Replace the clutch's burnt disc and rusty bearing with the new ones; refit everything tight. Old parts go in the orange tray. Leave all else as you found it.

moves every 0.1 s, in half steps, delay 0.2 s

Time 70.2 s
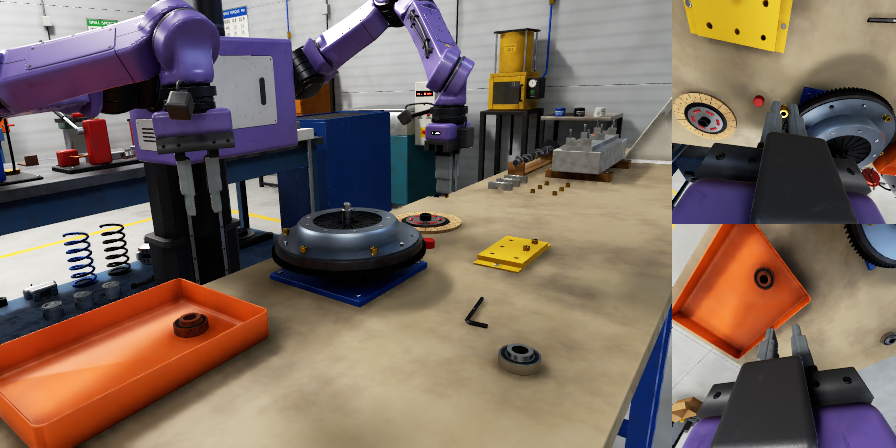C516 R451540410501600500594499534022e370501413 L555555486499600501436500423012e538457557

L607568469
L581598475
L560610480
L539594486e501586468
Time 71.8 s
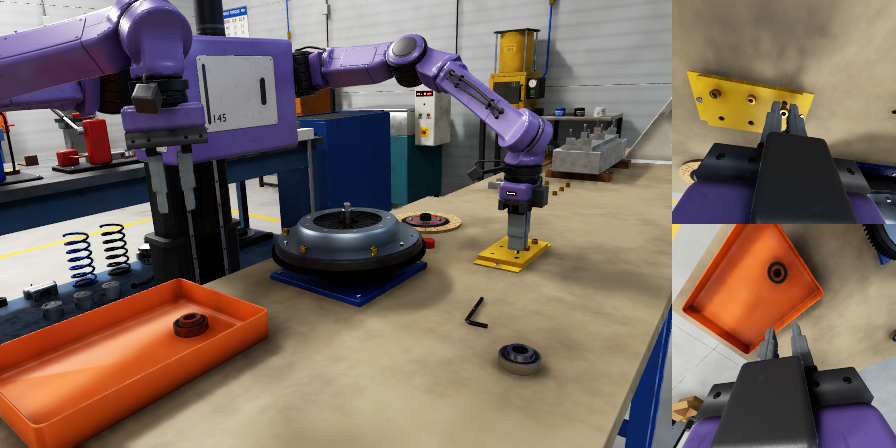C516 R446538406501600500594500535022e364498416 L585583477500600501436500423012e541492539

L500514500
L500510500
hold
hold
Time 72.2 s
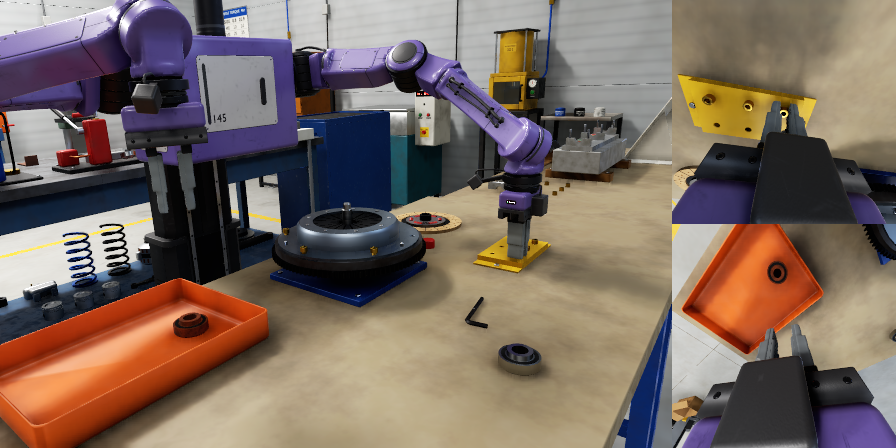C516 R446538406501600500594500535022e364498416 L585587477500600501436500423012e541494538

L500502500500500500510
hold
hold
hold
L500498500
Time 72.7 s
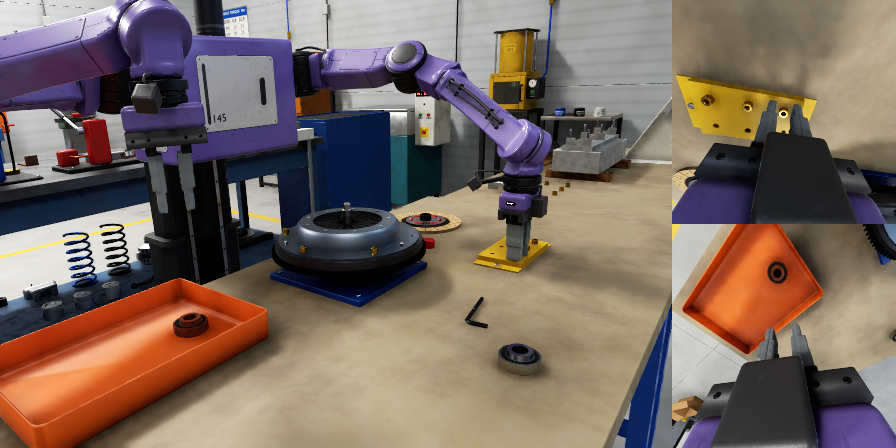C516 R446538406500600500594500535022e364498416 L585587477500600501436500423022e541495538

L500486500
L498472500
L492452497500504500500
L483436495500508500500
